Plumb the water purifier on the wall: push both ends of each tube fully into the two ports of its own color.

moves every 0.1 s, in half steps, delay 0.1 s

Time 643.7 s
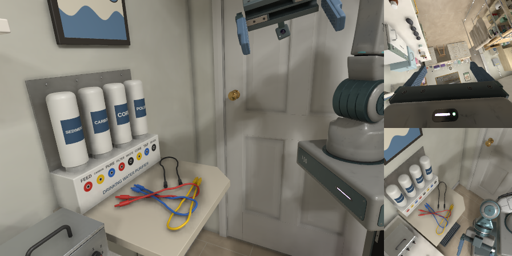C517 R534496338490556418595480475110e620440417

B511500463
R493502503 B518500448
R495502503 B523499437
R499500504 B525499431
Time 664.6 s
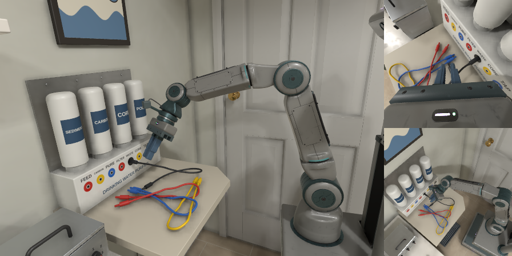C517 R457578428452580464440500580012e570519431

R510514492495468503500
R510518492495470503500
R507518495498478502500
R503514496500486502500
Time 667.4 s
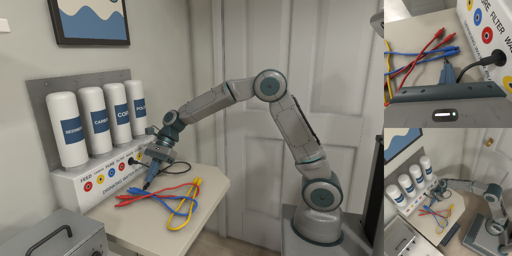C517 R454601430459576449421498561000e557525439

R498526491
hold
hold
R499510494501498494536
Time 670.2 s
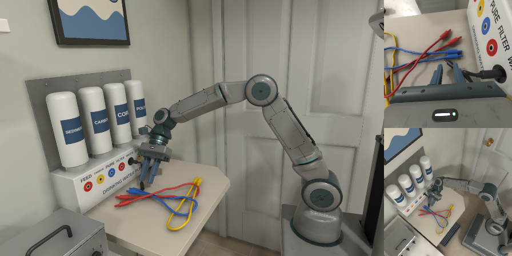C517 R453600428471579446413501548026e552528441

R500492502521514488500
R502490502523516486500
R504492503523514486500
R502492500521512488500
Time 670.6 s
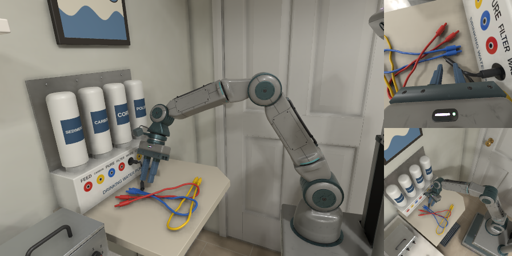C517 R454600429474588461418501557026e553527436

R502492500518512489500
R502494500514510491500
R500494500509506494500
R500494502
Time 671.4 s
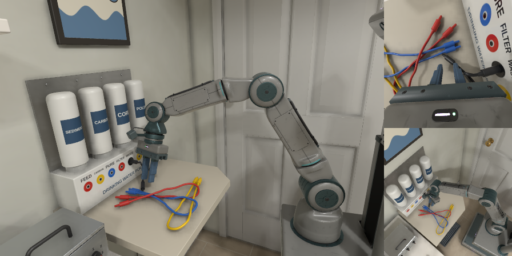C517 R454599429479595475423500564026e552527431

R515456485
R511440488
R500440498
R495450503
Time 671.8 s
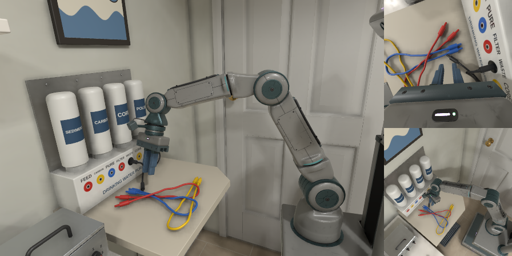C517 R456590427479595475423500564020e555525430

R495464505
R497482504
hold
R500500500
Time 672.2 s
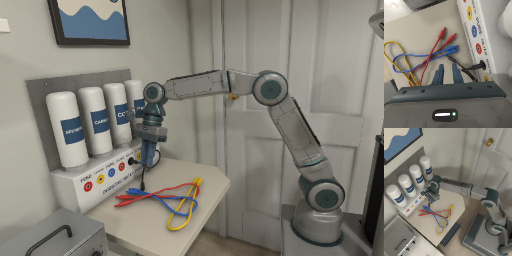C517 R455583428480595475423500564020e554525430

hold
R498500500502498500520
R496500499506492501500
R492502498509484504500
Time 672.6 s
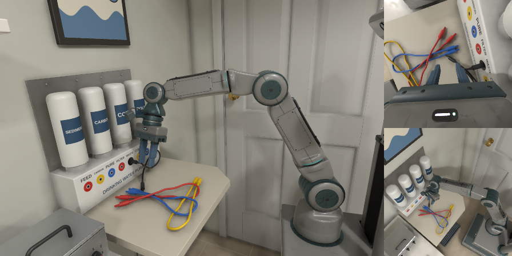C517 R455583428480595476422499563040e554525430

R486506497513476507500
R484508497517472507500
R482514496519470508500
R483520495518470510500
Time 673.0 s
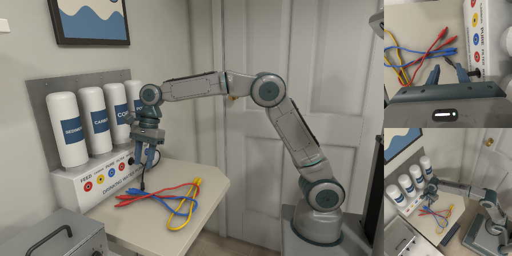C517 R452585427479596482412490547040e552526429

R487542495513476509500
R492562498507482505500
R497566504504488503500
R500558502
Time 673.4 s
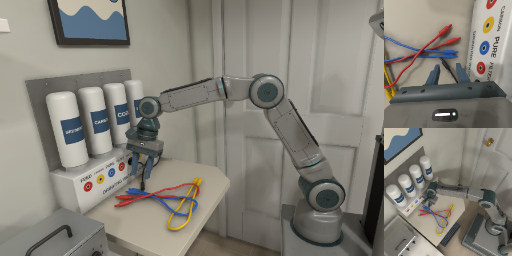C517 R450595427476596486406482530040e551527429

R500546500500498500500
R502534500
R508516500491502502500
R516504499483504503494
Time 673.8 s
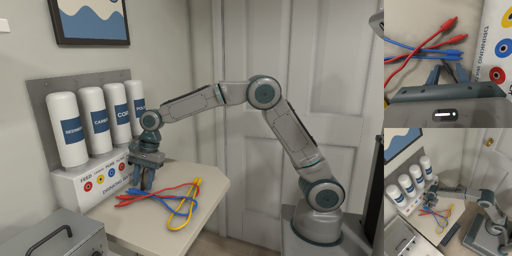C517 R450604427476596485406481529040e549528429

R521506498479504502500
R521506498477504502485
R515506499480504500500
R508504500486504499500
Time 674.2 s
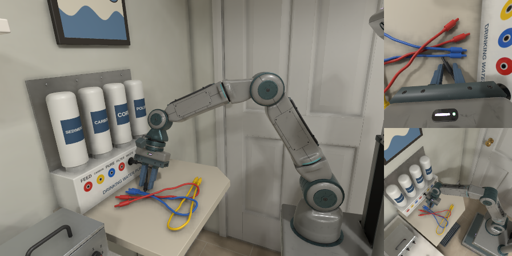C517 R453604426473592471408484535024e553526433

R506504499492502498497
R502504500
hold
hold
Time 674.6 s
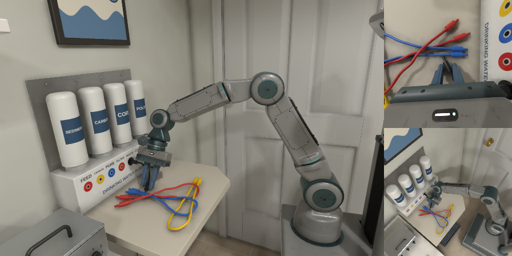C517 R454604426473590467408486537022e553526435

hold
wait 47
R499506496499496494500
R497506493496492487500
R496506491495490487500
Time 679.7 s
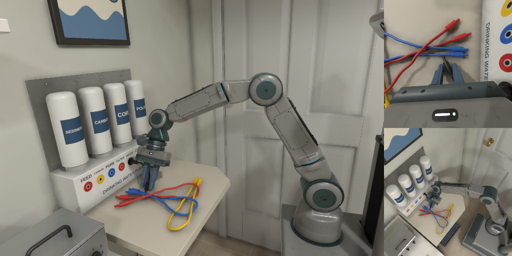C517 R454604426477591466407490535022e552527435

R496506491496492489497e474516499
R497504493497496493490
R497504495498500498490
R498504498500500500493
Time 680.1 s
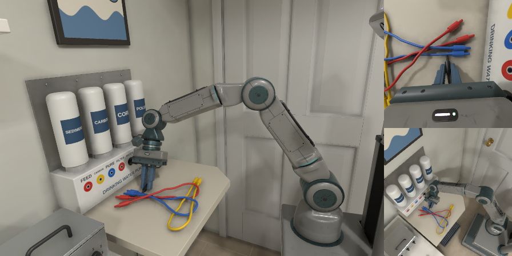C517 R454605425485591463405497531013e547530435

R498504498500500500494
R498504498500500500494
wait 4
R498478498498508500500
R496448497498516500500
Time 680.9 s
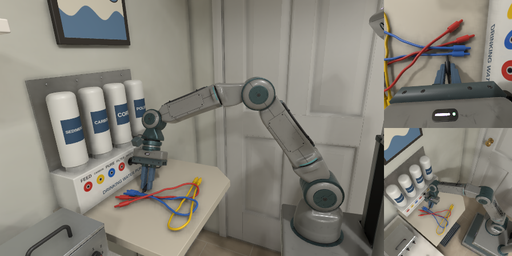C517 R454604425485592463405497531013e547530435

R500418500498524502500
R501410504498532502500
R509422508498536502500
R518446512498536502500
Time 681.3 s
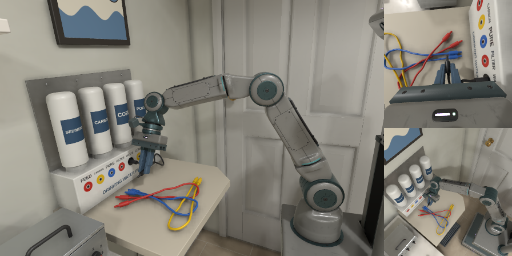C517 R453588425477591465413497550013e553526433

R524466515496536501500
R527480518496534501500
R531490520498534500500
R534494523498536500500
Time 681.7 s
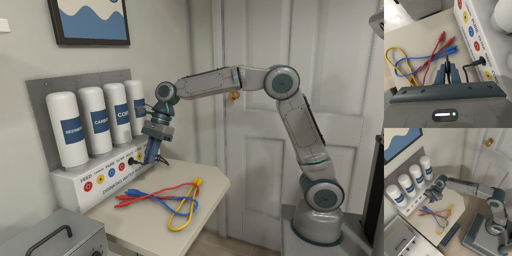C517 R459581429467590470430498571013e563521430

R534498523500536502500
R532498525500536502500
R529498526498536502500
R527500530498536502500
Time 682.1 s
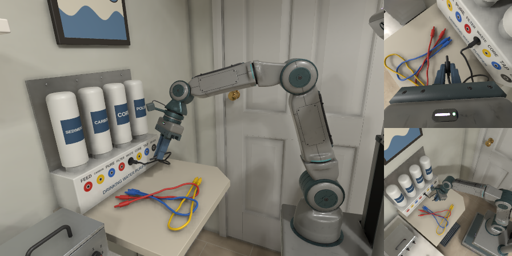C517 R466581434459589480452498588013e574518428

R522500533498536502500
R517498536500536502500
R512498543500536502500
R507500546500536502500
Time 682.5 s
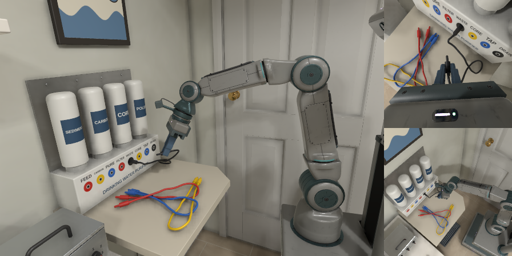C517 R470580443453588492481499598013e582516426

R500500553500536502500
R494500558500536502500
R487500563500536502500
R483500566499536504500
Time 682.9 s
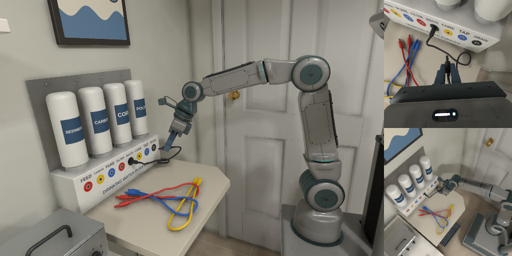C517 R469581453451587503505499600013e582516427

R481504564501536504500
R482510560502536502500
R481522545502532502500
R481530535502528502500
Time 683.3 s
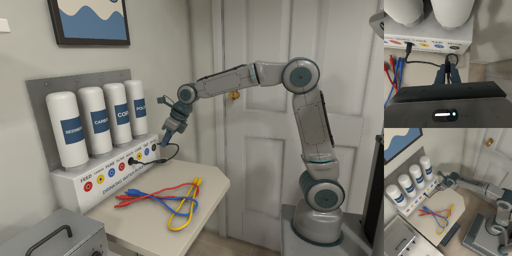C517 R465582466452586516531500595013e576517428

R485528522500522502500
R489522512500516502500
R495512505
hold
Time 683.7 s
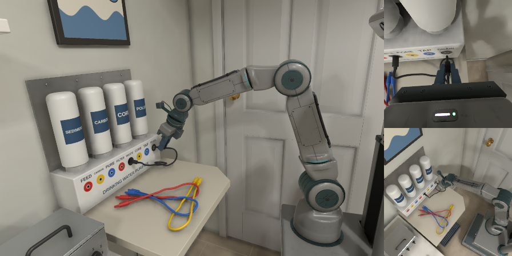C517 R462588470454585523545500589013e571519429

hold
hold
R493500503502500502500
R489500506
R486502507502500502500
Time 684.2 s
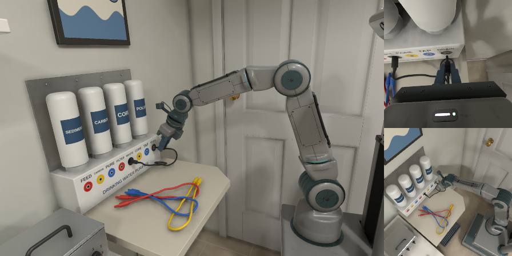C517 R461588471453585524545500589013e570519429

R486502509
R484500509
R482498511502500502500
R479498512503500505500
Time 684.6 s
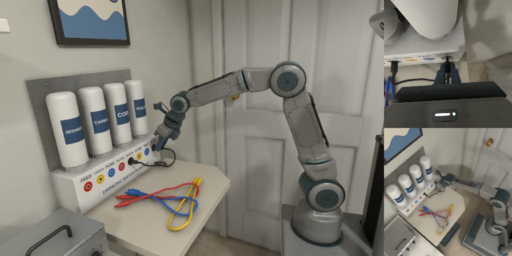C517 R459588472453585524545500589013e567520429

R479496514503500507500
R474496515
R472496517505500507500
R470496518506500509500
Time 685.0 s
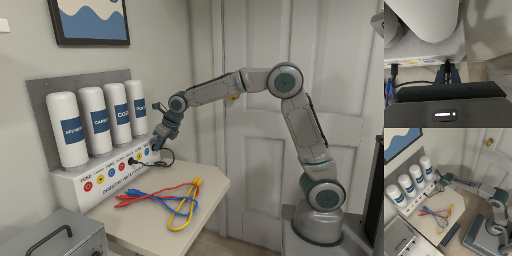C517 R457588473453585523545500589013e565520430

R470496518
R472496519504500509500
R472496517
R481496513503500507500
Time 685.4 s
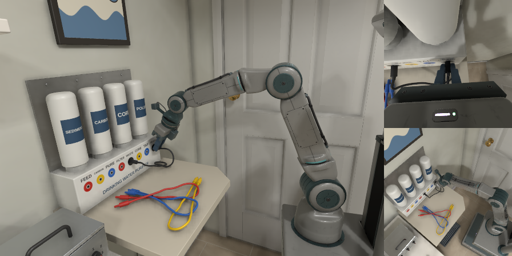C517 R456588473452585524545500589013e565521430

R491496506501500504500
R498496502502500502500
R502498500502500500500
R502498500
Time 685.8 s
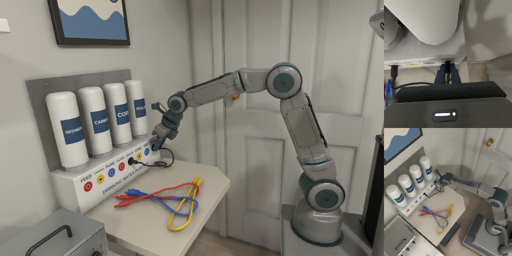C517 R456588473452585524545500589013e566520430

hold
R502498500500500500500
hold
hold
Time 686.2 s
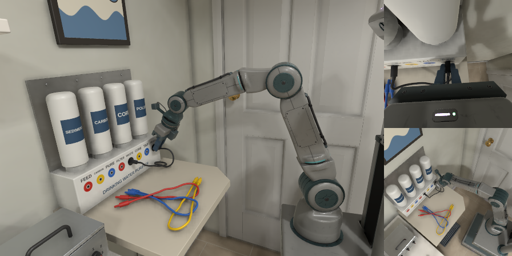C517 R456588473452585524545500589013e566520430

R500498500500500500514
R502498498
R513482488500496500500
R524464474502490502500
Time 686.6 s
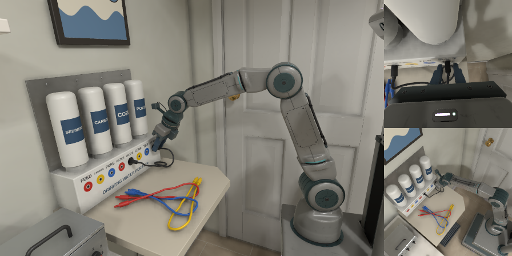C517 R457588473452585524545500589027e566520430

R523460447501482504500
R512468419501474504500
R500482400503468505500
R491492394503466507500
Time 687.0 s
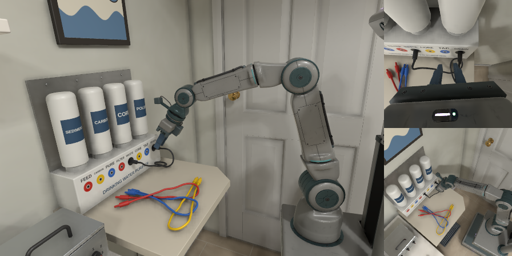C517 R461580459446583517530500595027e575517427

R485502393501466506500
R483504391499466506500
R485508393501466506500
R485514393501466506500
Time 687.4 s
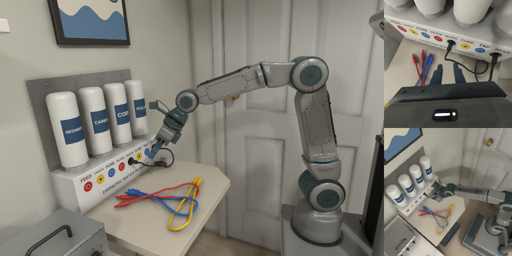C517 R458581435440580503505500600027e579516425

R484522395499468506500
R483530401499470504500
R478540418499472504500
R469546439499476506500
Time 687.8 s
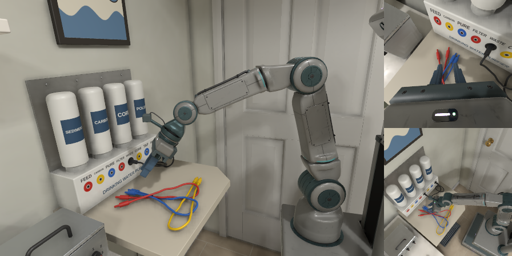C517 R455586413438577488481500598027e577517423

R470542465497482504500
R477530483498488502500
R487514493500494502500
hold
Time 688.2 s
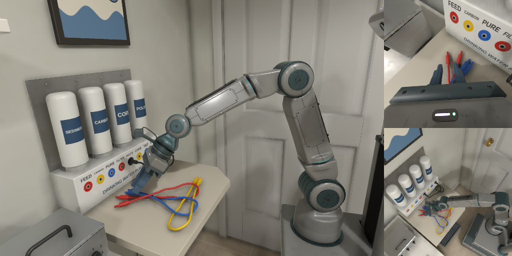C517 R449594406438576480469500595027e568519424

R502498500
hold
R498502500
R485518495500502498500
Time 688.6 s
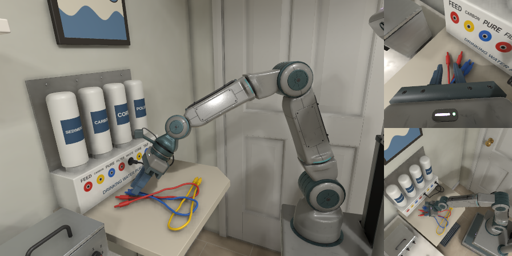C517 R449594406438576480469500595027e568519424

R471532492501502496500
R469538492501500496500
R473532494500500498500
R477528493
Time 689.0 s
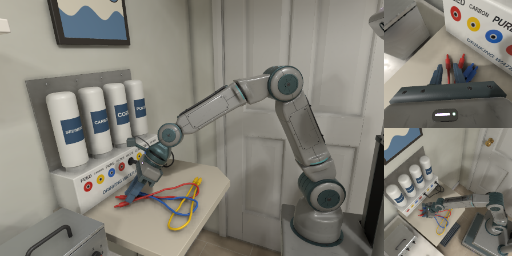C517 R444601405440577481470500595027e561522424

R481524494
R490514498
hold
hold
R498504500500502500474
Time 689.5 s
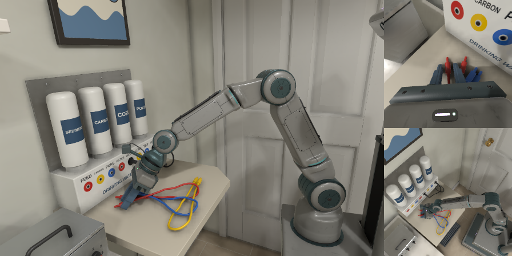C517 R441604403440577481470500595027e556524424

hold
hold
hold
hold
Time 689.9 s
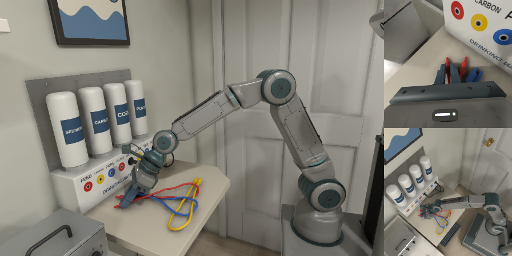C517 R440604403439577481470500595012e556524423

hold
R499476504500506500500
R500448508500512500500
R505434517499522504500
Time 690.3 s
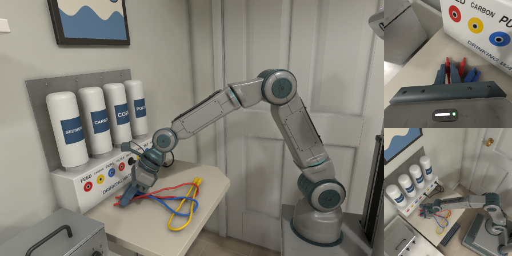C517 R440601404439577483473501596012e557524423

R508440530499532506500
R511454537499536506500
R512468541501538504500
R513482546501538504500
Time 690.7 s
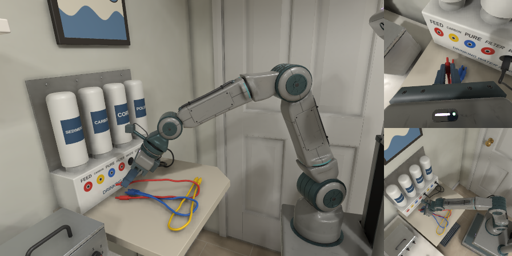C517 R442590411434575497496500600012e564521418

R513488546501538506500
R511492547501538506500
R507496546501536504500
R499500547501534504500e489508471
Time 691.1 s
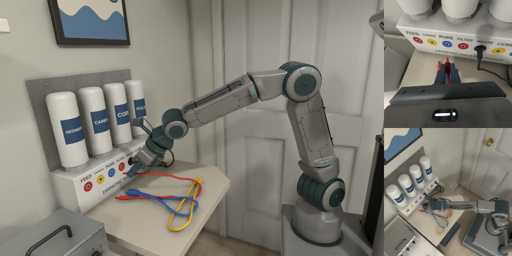C517 R444587421433572517524500597012e568520413

R491502543501532504500e482510470
R484502531502524502500e476512477
R481502525500514502500e475512483
R487504514500506502500e484508491
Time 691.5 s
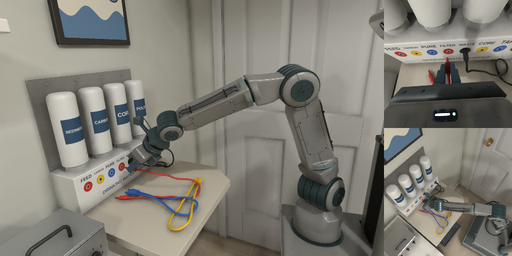C517 R442588429436570531544500590012e565522408

hold
hold
hold
R493500503502502500500
R486500507502502502500
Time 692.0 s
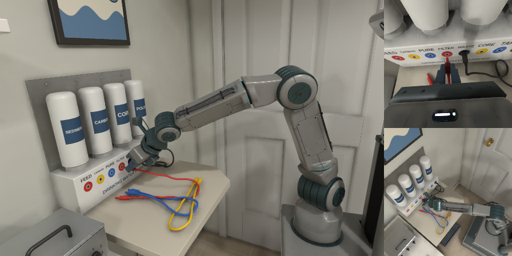C517 R441588430436570532545500589012e563523407

R484500509
R488498510
R486500509502500502500
R484500511
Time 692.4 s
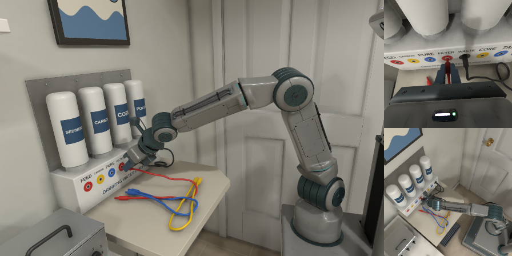C517 R438588431436569533545500589012e560524406

R481498515502500502500
R476498518503500505500
R478498520503500507500
R475498524
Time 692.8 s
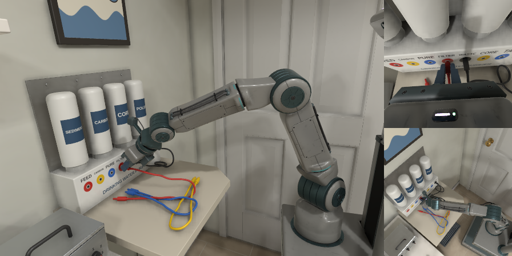C517 R436588432435569533545500589012e558525406

R473498525503500507500
R470498529504502509500
R472498527
R477498524
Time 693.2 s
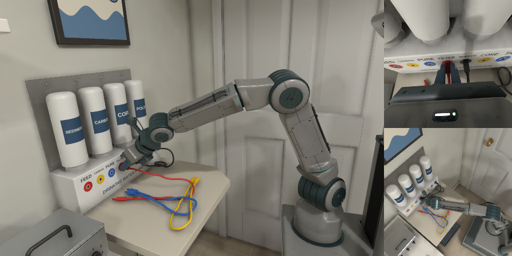C517 R435588433435568533545500589012e557525406

R484498517503502505500
R492498509502502502500
R499500504500502500500
R502500502
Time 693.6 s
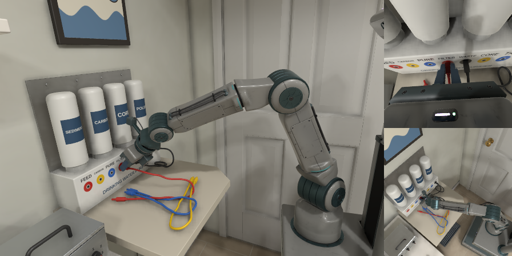C517 R435588433435569533545500589012e558525407

R502500500500500500500
hold
R502500500
hold
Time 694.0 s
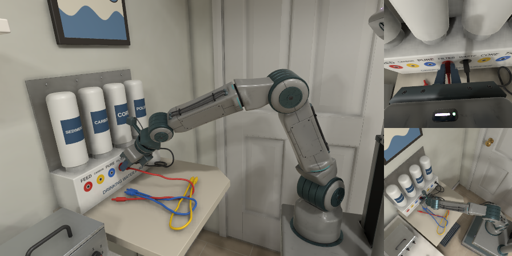C517 R435588433435569533545500589012e558525407

R502500500500502500514
hold
R502496498
R511482494500500498500
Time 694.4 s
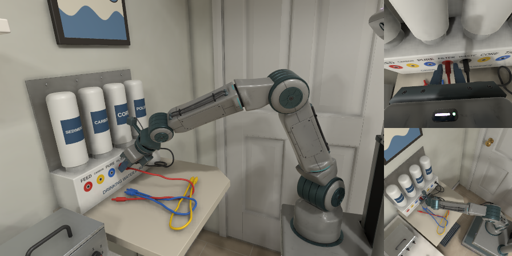C517 R435588433435568533546500589026e558525406

R527468485500500498487
R549466471498500498500
R566476456497500495500
R574494447497502495500
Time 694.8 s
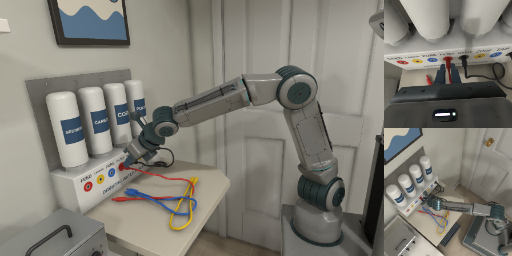C517 R441583429436569533546500589013e564522407

R574512446497502493500
R573522443495502493500
R568524444495502493500
R549536457497502493500
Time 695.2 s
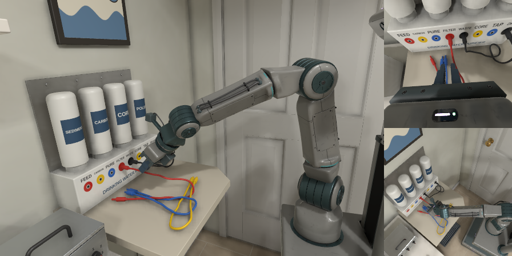C517 R457584417439573532546500589013e577518410

R524546474497502493500
R502542492
R491528502498500498500
R491514504
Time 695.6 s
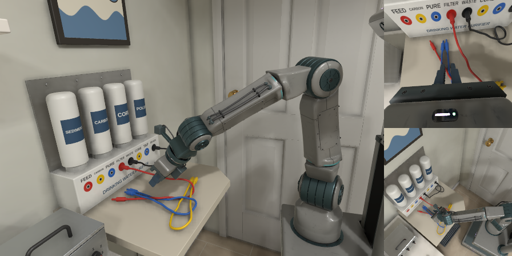C517 R464592411442576531547500588013e579517409

hold
R500500500
hold
R498502502
R486516509
